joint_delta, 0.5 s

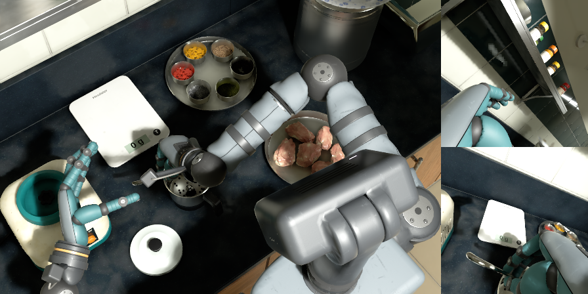R joints 105 12 -113 108 55 -75 128, 461 40 987, 11 20 -97, 96 -29 4, 2, tips 15 37 125, 24 53 126, 6 55 125, -10 42 58, -21 41 52. L joints 8 21 23 118 103 -59 34, 424 161 1180, 8 -99 14, -97 -11 -23, 96, tips 15 12 123, 21 -106 124, 4 -106 125, -13 -107 122, -28 -104 102. Torso joints 765. Camera -75 298 2132, 39 -29 -87, -58 -81 1

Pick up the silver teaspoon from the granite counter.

R481560505562428530562498t502508498i499494498m500497499r500499500l501499501
